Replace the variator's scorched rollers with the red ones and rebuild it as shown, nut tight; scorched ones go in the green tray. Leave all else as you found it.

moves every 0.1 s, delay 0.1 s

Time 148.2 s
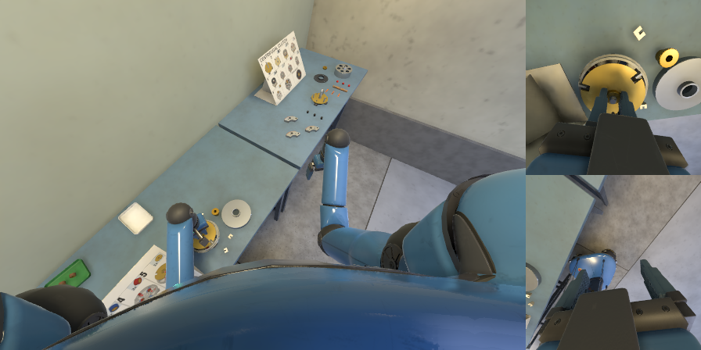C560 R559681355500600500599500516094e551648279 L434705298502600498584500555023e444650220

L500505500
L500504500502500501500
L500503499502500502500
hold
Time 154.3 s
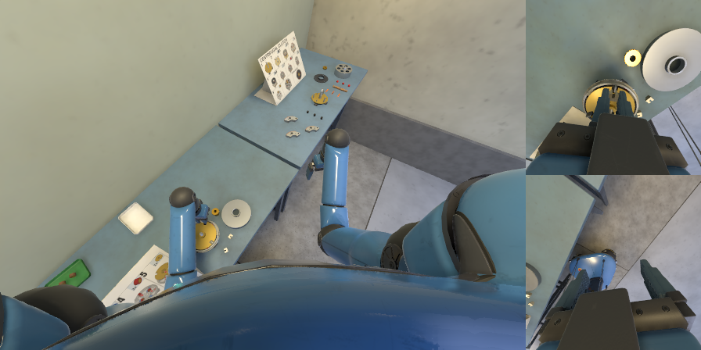C560 R559681355500600500599500516094e551648279 L434702311500600500600500493017e443652232

hold
hold
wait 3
L500501499
L501502498
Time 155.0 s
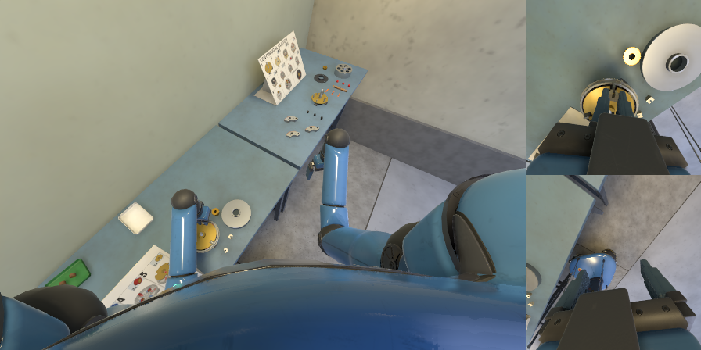C560 R559681355500600500599500516094e551648279 L435703310500600500600500492017e443652231

L501502498
L500502499
hold
L498501500
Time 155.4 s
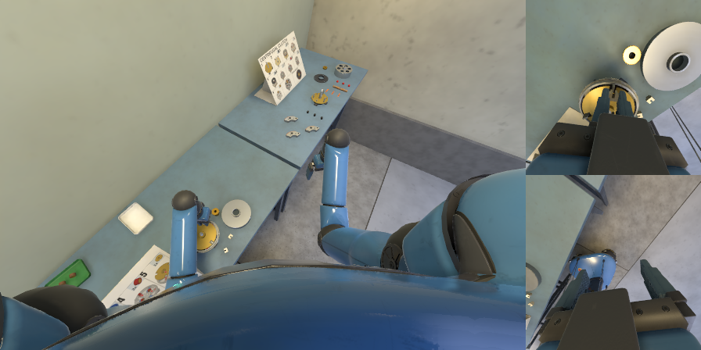C560 R559681355500600500599500516094e551648279 L435704310500600500600500492017e443652230

hold
L498501500
L498501501
L499501501500500499500
